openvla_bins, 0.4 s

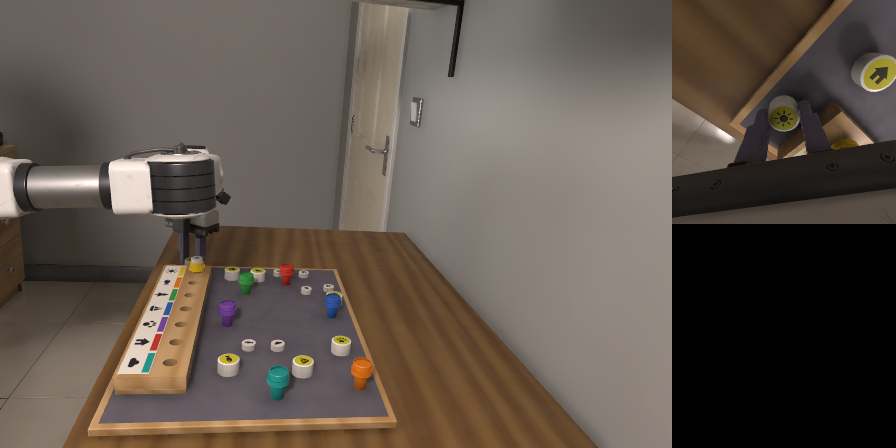R -320 81 1131, -8 95 29, 90 20 -39, 32. Base. Camera 459, 9 -96 -28

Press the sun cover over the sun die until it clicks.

140 92 96 128 128 128 0 128 128 128
